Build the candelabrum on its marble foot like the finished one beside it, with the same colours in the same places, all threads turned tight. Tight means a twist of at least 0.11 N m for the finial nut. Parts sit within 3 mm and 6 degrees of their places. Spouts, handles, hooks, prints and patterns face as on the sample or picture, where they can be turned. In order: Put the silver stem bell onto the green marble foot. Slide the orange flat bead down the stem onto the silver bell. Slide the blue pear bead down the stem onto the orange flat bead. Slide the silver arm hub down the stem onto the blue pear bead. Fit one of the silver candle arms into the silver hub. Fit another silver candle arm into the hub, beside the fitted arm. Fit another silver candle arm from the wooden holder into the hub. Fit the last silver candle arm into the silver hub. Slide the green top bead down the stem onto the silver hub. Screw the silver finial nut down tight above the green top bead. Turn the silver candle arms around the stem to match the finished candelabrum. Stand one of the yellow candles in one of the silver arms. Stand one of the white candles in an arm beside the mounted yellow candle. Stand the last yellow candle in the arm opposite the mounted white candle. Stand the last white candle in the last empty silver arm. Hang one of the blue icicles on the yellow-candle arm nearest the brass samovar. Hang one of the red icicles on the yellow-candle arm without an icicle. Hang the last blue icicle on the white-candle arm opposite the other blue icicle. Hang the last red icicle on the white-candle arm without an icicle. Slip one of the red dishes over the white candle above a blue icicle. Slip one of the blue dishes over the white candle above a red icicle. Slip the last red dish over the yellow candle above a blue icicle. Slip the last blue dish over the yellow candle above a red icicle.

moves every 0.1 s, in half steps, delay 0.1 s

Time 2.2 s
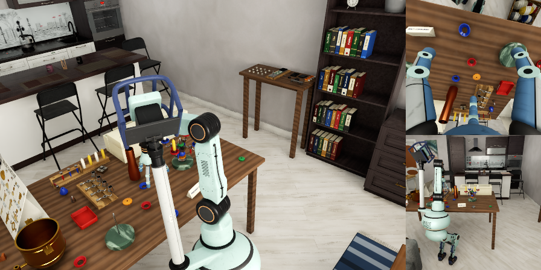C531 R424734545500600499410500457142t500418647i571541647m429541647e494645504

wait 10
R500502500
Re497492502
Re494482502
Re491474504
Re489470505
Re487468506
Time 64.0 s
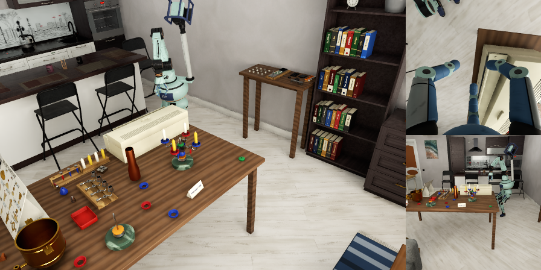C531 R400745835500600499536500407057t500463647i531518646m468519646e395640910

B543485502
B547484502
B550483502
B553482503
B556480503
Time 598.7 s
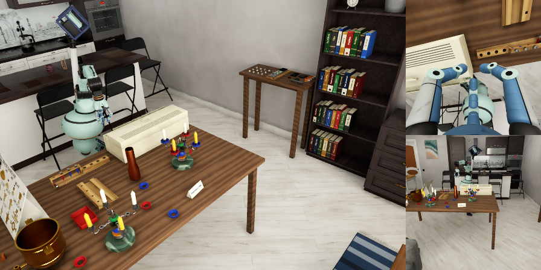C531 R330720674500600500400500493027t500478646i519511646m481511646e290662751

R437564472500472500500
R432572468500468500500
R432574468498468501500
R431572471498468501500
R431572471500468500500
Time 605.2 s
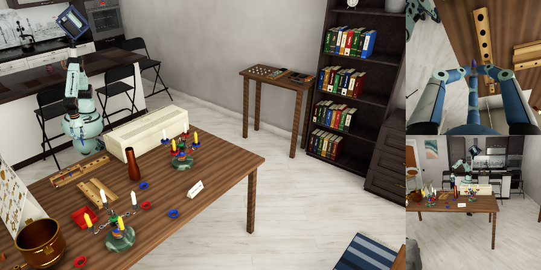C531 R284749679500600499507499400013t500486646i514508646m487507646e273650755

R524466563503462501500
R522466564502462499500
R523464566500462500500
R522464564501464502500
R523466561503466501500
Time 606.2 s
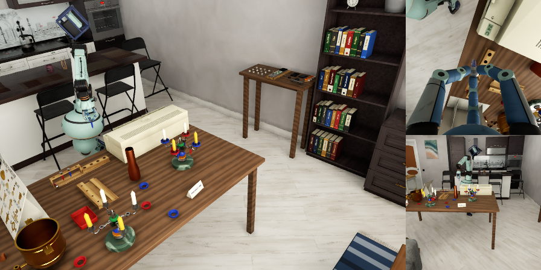C531 R293733708500600499561500421013t500486646i514508646m487507646e273635784

hold
hold
B502501500
Rm516493492 B507502500
B513503499
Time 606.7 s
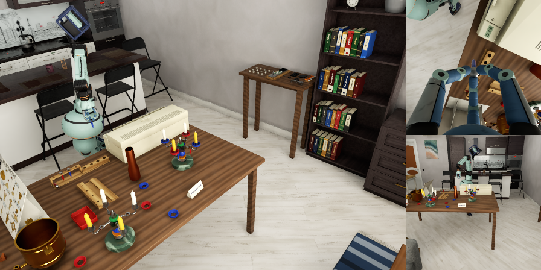C531 R294733709500600500561500421013t500486646i514508646m487507646e273635785

B520505499
R503500501 B527507499
B534508499
B539510499
B544511498
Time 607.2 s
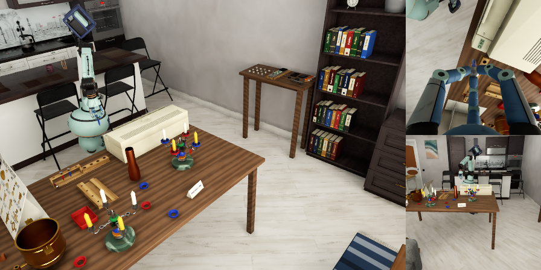C531 R305733717500600500561500421013t500486646i514508646m488507646e283635792

B550513498
B554514498
B559515498
B563515498
B565516498
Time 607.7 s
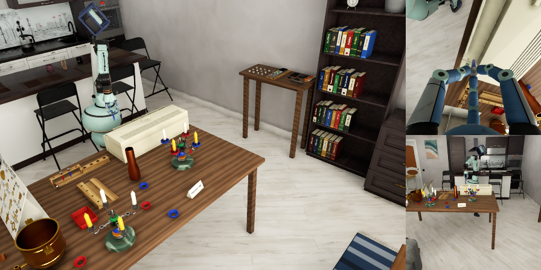C531 R328733734500600500560500420013t500486646i514508646m488507646e306635808

B567517497
B569517497
B571518497
B570518498
B570518497
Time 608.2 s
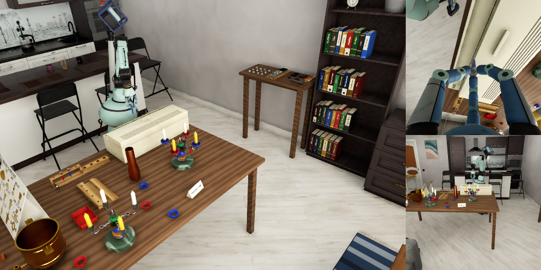C531 R359733756500600500560500420013t500486646i514508646m488507646e337635830

B568517497
B567517497
B564516498
B562515498
B558514498
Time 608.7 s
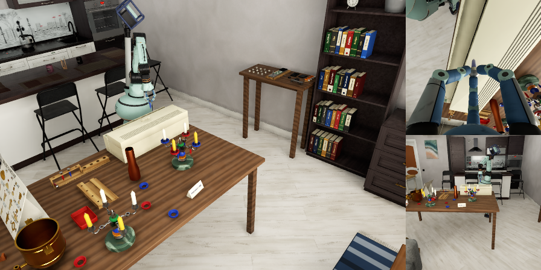C531 R389733777500600500559500419013t500486646i514508646m488507646e368635851

B553513498
B547512498
B542511498
B537510499
B531508499
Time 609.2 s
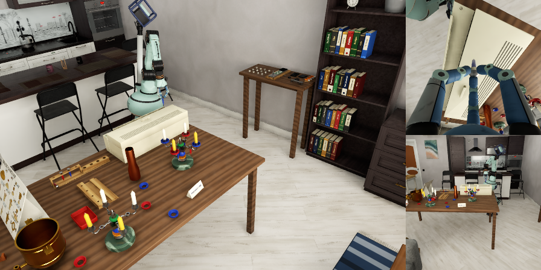C531 R411733792500600500558500419013t500486646i514508646m488507646e392635867

B524506499
B518504499
B511503500
hold
hold
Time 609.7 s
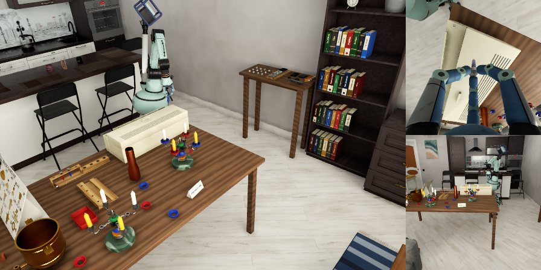C531 R420733798500600500558500419013t500486646i514508646m488507646e403635874

hold
hold
Ri485492492m516492491
hold
hold
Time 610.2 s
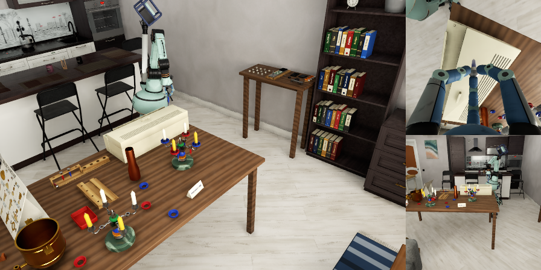C531 R420733798500600500558500419013t500486646i514508646m488507646e402635874

hold
B502500499
B505499496
B509499494
B513498491
B517498489
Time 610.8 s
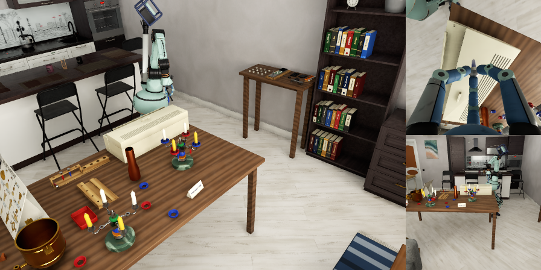C531 R420733798500600500557500418013t500486646i514508646m488507646e404635875

B521497486
B525497483
B528496481
B531496479
B535495476
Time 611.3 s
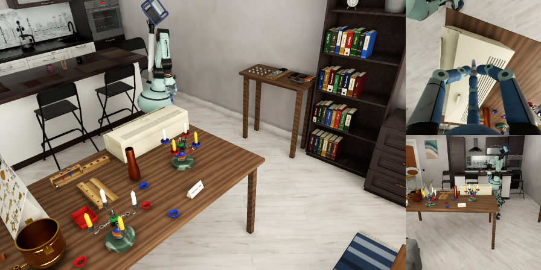C531 R426733798500600500553500415013t500486646i514508646m488507646e414635876

B539495474
B542494472
B544494470
B547493468
B551493465
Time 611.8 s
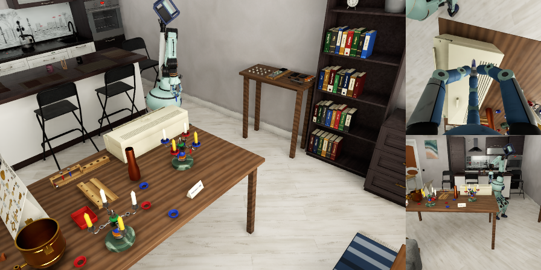C531 R437733799500600500544500410013t500486646i514508646m488507646e432635877

B553492464
B555492462
B558491460
B561490458
B563490457
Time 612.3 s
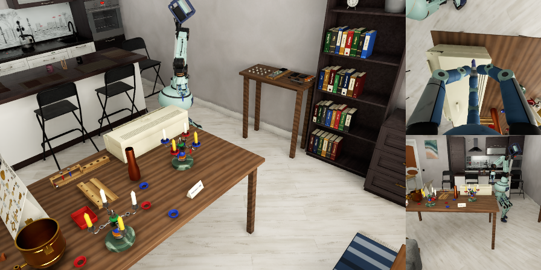C531 R450733798500600500531500405013t500486646i514508646m488507646e457635876

B566490456
B568490454
B568489454
B569489453
B571489452
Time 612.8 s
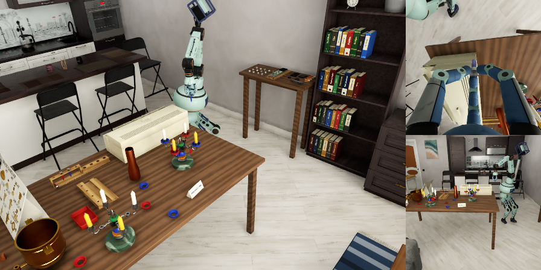C531 R468733794500600500514500401013t500486646i514508646m488507646e488635869

B572488451
B573488450
B574488449
B575488449
B576488448
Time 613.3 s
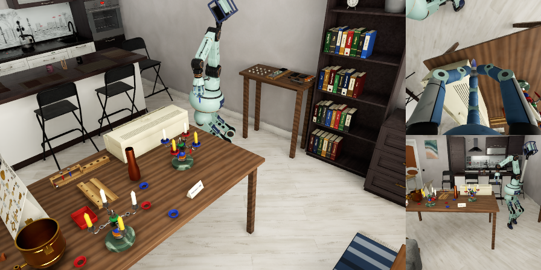C531 R485733786500600500496500400013t500486646i514508646m488507646e519635857

B575488449
B576487448
B576487448
B575488449
B574488450
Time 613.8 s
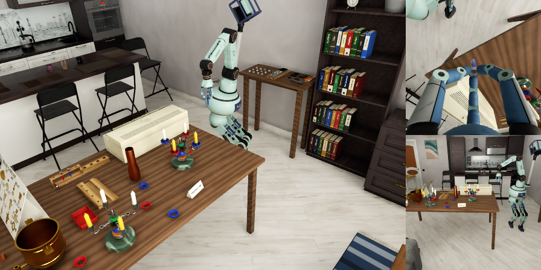C531 R501733774500600500476500403013t500486646i514508646m488507646e548635837

B573488450
B572488451
B571489452
B571489452
B568489453
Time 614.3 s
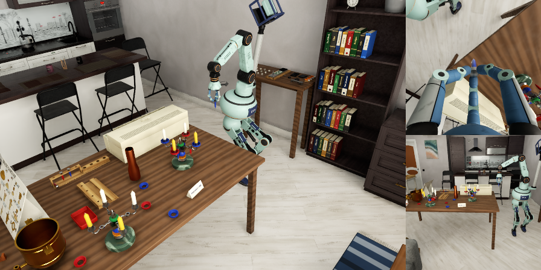C531 R514733760500600500458500409013t500486646i514508646m488507646e572635813

B566489454
B565490456
B563491457
B561491458
B559491460
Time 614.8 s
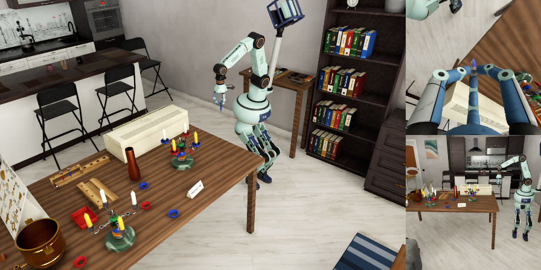C531 R524733746500600500444500417013t500486646i514508646m488507646e590635788

B557491462
B553492464
B550493466
B548493468
B545494469
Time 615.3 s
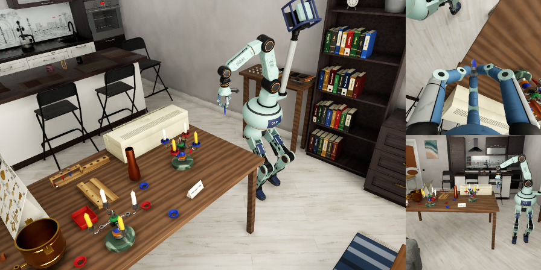C531 R530733732500600500432500426013t500486646i514508646m488507646e602635765

B541494472
B538495474
B535495477
Rt500510495i484493491m516492490 B531496479
B527496481
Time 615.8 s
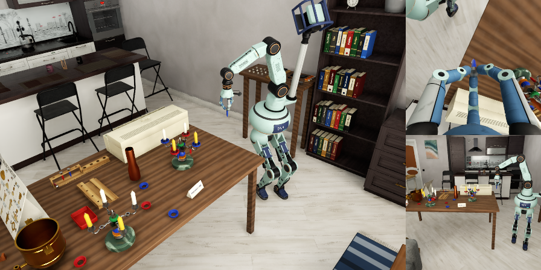C531 R533733722500600500425500434013t500486646i514508646m488507646e608635747

B524497483
B520498486
B517498489
B514498491
B509499494
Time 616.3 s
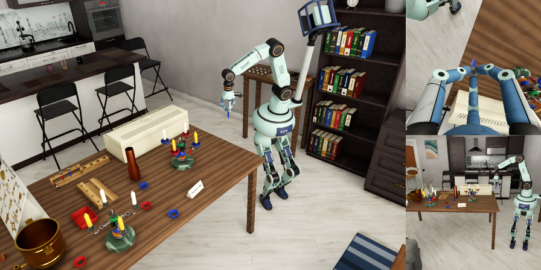C531 R535733716500600500421500438013t500486646i514508646m488507646e611635737

B505499496
hold
hold
hold
hold
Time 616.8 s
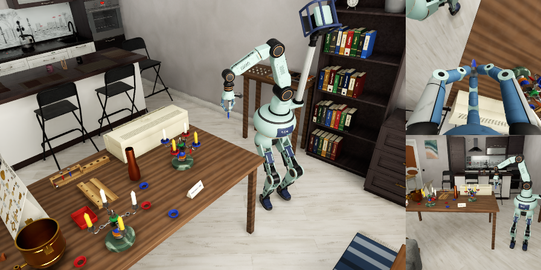C531 R535733715500600500420500439013t500486646i514508646m488507646e611635735

hold
B502500498
B507501494
B513502488
B519502482
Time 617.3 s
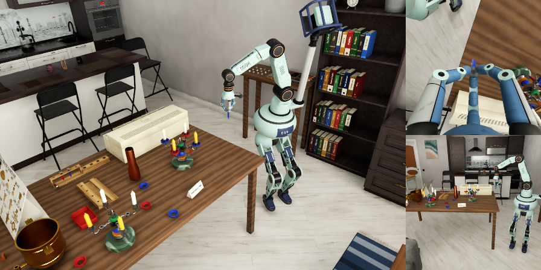C531 R535733715500600500420500440013t500486646i514508646m488507646e611635734

B525503476
B531503471
B536504466
B542504461
B547505456
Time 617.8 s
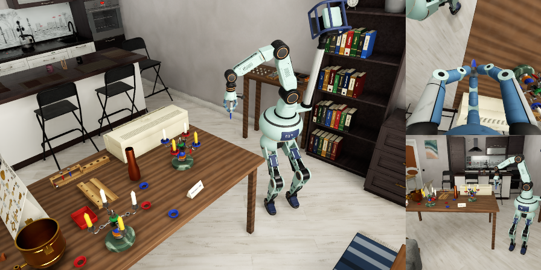C531 R539733712500600500414500449013t500486646i514508646m488507646e616635724

B551505452
B555505448
B560505444
B564505440
B565505438
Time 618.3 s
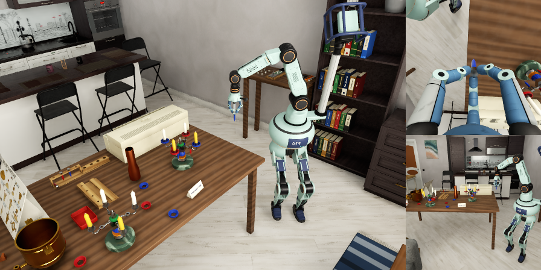C531 R545733705500600500406500467013t500486646i514508646m488507646e623635703

B568505435
B570505435
B573505432
B574505431
B573505432
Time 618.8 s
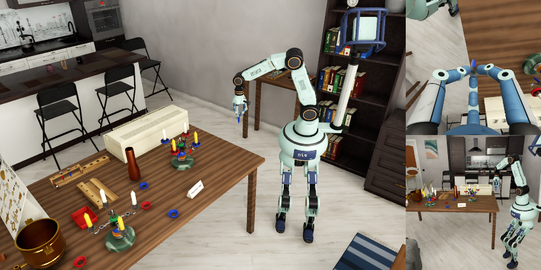C531 R552733693500600500400500494013t500486646i514508646m488507646e626635667

B573506431
B572506432
B572505432
B570505435
B567505437
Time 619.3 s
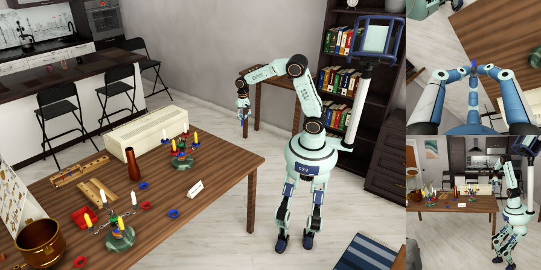C531 R554733682500600500401500517013t500486646i514508646m488507646e621635643

B565505438
B562505441
B559505445
B555505448
B551505452
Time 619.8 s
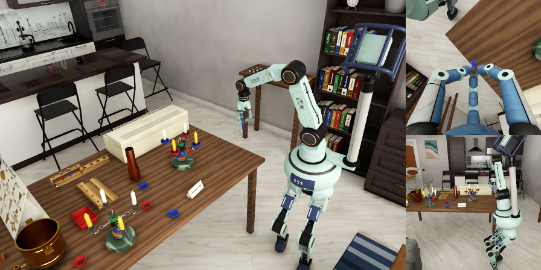C531 R554733672500600500408500538013t500486646i514508646m488507646e610635618

B546504457
B541504462
B535504467
B530503471
B524503477
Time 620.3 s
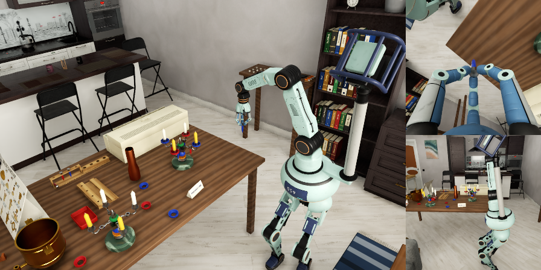C531 R553733665500600500414500552013t500486646i514508646m488507646e600635602

B518502483
B512502488
B506501494
B504500500
Ri484492491m516492491 B507499505
